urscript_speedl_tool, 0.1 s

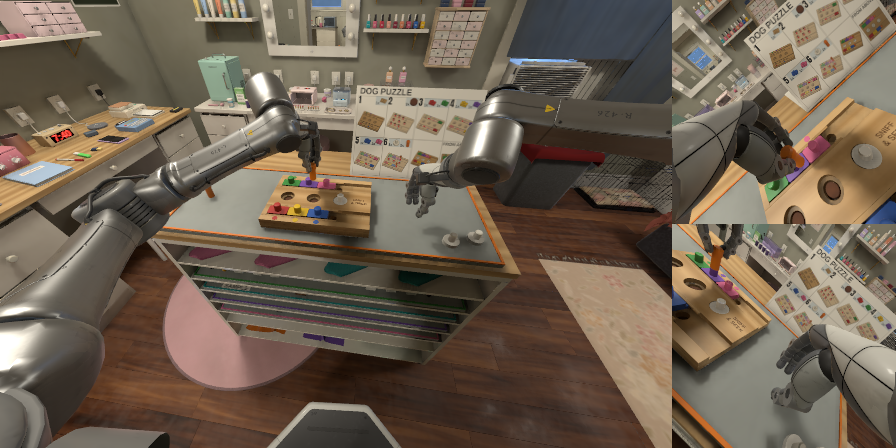R 201 362 433, -1 100 5, -8 -5 100, 30, tips 15 27 134, 25 74 135, 7 74 135, -11 44 71. L -73 333 583, 2 100 5, -34 5 -94, 15, tips 16 -35 134, 25 -67 135, 7 -65 135, -11 -47 60. Camera 1323, 0 70 71, 100 0 0

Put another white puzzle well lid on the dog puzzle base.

speedl(in_tool([-0.208, -0.113, 0.017, 0.00, 0.00, 0.00]), a=5) # right
rq_move(180) # right
set_thumb([0.000, 0.000, 0.000]) # right
set_index([0.000, 0.000, 0.000]) # right
set_middle([0.000, 0.000, 0.000]) # right
set_ring([0.000, 0.000, 0.000]) # right
speedl(in_tool([0.179, -0.072, 0.013, 0.01, 0.04, -0.06]), a=5) # left
rq_move(254) # left
set_thumb([0.000, 0.000, 0.000]) # left
set_index([0.000, 0.000, 0.000]) # left
set_middle([0.000, 0.000, 0.000]) # left
set_ring([0.000, 0.000, 0.000]) # left
